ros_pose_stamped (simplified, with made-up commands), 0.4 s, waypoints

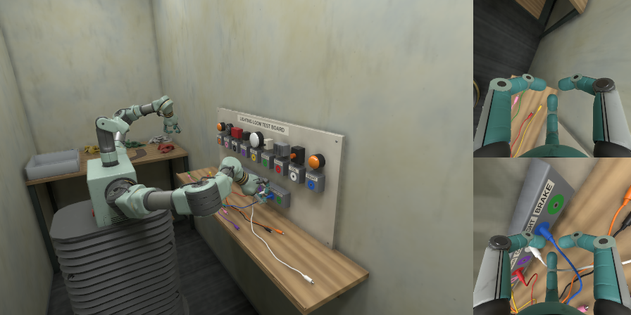R 599 -304 106, 70 1 -71, -71 -1 -70, 23, tips 0 -19 133, 17 10 133, -17 10 132. L 436 483 283, 29 51 -81, 40 71 58, 22, tips 0 19 133, 16 -10 133, -17 -9 133. Base. Camera 4 -1182 640, 44 84 -31, 88 -48 -4
right_pose: {position: {x: 0.5990, y: -0.3040, z: 0.1062}, orientation: {x: -0.659, y: 0.649, z: -0.268, w: 0.271}}
right_gripper: {position: 0.0229}
right_thumb: {thumb_x: 0.0000, thumb_y: -0.0194, thumb_z: 0.1327}
right_index: {index_x: 0.0168, index_y: 0.0099, index_z: 0.1327}
right_middle: {middle_x: -0.0169, middle_y: 0.0095, middle_z: 0.1325}
left_pose: {position: {x: 0.4355, y: 0.4832, z: 0.2828}, orientation: {x: 0.241, y: 0.921, z: 0.296, w: 0.080}}
left_gripper: {position: 0.0222}
left_thumb: {thumb_x: 0.0000, thumb_y: 0.0193, thumb_z: 0.1329}
left_index: {index_x: 0.0161, index_y: -0.0096, index_z: 0.1329}
left_middle: {middle_x: -0.0168, middle_y: -0.0093, middle_z: 0.1326}
base: {forward: 0.0000, left: 0.0000, turn_left: 0.000}

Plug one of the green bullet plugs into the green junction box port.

right_pose: {position: {x: 0.5653, y: -0.2832, z: 0.1322}, orientation: {x: -0.620, y: 0.691, z: -0.277, w: 0.248}}
right_gripper: {position: 0.0231}
right_thumb: {thumb_x: 0.0000, thumb_y: -0.0196, thumb_z: 0.1331}
right_index: {index_x: 0.0168, index_y: 0.0100, index_z: 0.1326}
right_middle: {middle_x: -0.0172, middle_y: 0.0102, middle_z: 0.1328}
left_pose: {position: {x: 0.4353, y: 0.4839, z: 0.2828}, orientation: {x: 0.242, y: 0.920, z: 0.297, w: 0.080}}
left_gripper: {position: 0.0221}
left_thumb: {thumb_x: 0.0000, thumb_y: 0.0192, thumb_z: 0.1329}
left_index: {index_x: 0.0160, index_y: -0.0096, index_z: 0.1330}
left_middle: {middle_x: -0.0173, middle_y: -0.0106, middle_z: 0.1329}
base: {forward: 0.0000, left: -0.0003, turn_left: 0.000}
